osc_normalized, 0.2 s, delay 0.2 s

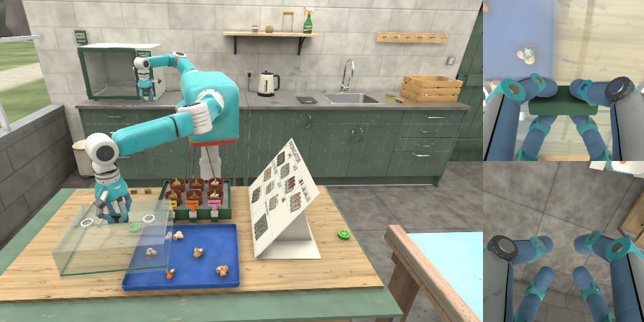R 328 -393 246, -1 0 -100, 58 81 -1, 30, tips 0 -22 123, 22 0 124, 0 22 123, -22 0 123. L 375 720 185, -1 0 -100, 79 61 -1, 18, tips 0 17 122, 17 0 122, 0 -15 122, -15 0 122. Base. Camera 204 1435 692, -23 -86 -45, -97 25 2

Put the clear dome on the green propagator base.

[0.000, 0.000, 0.000, 0.000, 0.000, 0.000, 0.53, 0.000, 0.000, 0.000, 0.000, 0.000, 0.000, 0.000, 0.000, 0.000, 0.000, 0.000, 0.000, 0.000, 0.000, 0.000, 0.000, 0.000, 0.000, 0.95, 0.000, 0.000, 0.000, 0.000, 0.000, 0.000, 0.000, 0.000, 0.000, 0.000, 0.000, 0.000, -0.254, -0.005, 0.027]
